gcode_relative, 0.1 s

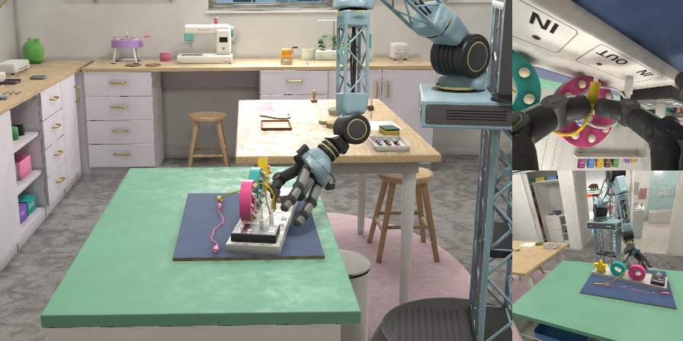R 543 522 882, 66 41 -62, -59 80 -9, 3, tips 0 -20 160, 30 95 176, 0 6 162, -30 94 177. Camera 237 2385 1445, 18 -95 -25, -98 -19 -1

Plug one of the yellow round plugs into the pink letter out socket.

G91 G1 X0.0 Y-0.1 Z-3.8 A0.0 B0.0 C0.0 S0.0
